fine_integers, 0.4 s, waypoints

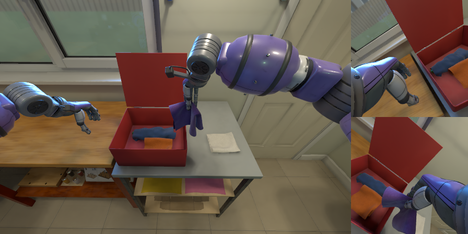R 491 -49 1138, -10 -1 -99, 99 4 -10, 0, tips 15 38 126, 21 53 126, 4 54 126, -12 45 121. L 472 340 1056, 0 -8 -100, -100 1 0, 60, tips 15 -10 124, 21 -85 126, 4 -84 125, -13 -85 121. Base. Head 0 42. Camera 85 0 1442, 74 0 -67, 0 -100 0
49065,-4863,113797,-21249,-22184,1155,38,1513,3819,12566,2092,5311,12645,413,5402,12612,-1185,4471,12068,47230,34035,105582,21727,-21876,915,5985,1490,-955,12439,2093,-8464,12579,389,-8416,12519,-1265,-8515,12132,0,0,0,-9,7313

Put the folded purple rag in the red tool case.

47818,6848,112068,-19882,-22335,2391,0,1725,6228,11571,1963,3773,12038,461,4598,12220,-1240,4412,12087,47215,34028,105543,21719,-21873,916,5983,1507,-908,12440,2087,-8445,12578,385,-8397,12516,-1269,-8496,12131,20,-14,0,-10,7310
